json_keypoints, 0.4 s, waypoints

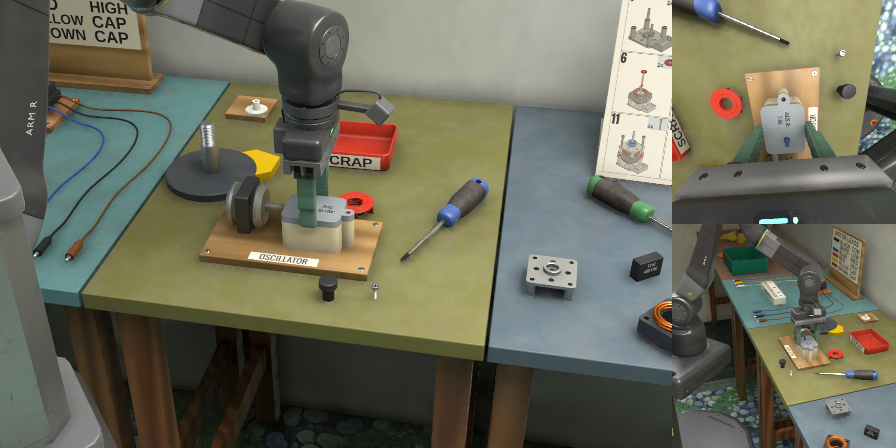R 176 -460 67, 0 0 -100, -75 66 0, 57. Base. Camera -702 -4 700, 73 -40 -56, -49 -87 -1
{"arm": {"points": [175.8, -459.8, 187.0, 204.3, -485.4, 67.0, 146.7, -434.5, 67.1]}, "base": [0.0, 0.0, 0.000]}

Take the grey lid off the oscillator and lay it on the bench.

{"arm": {"points": [181.5, -461.8, 232.9, 208.7, -485.9, 112.8, 154.0, -437.6, 113.0]}, "base": [0.0, -0.3, 0.000]}
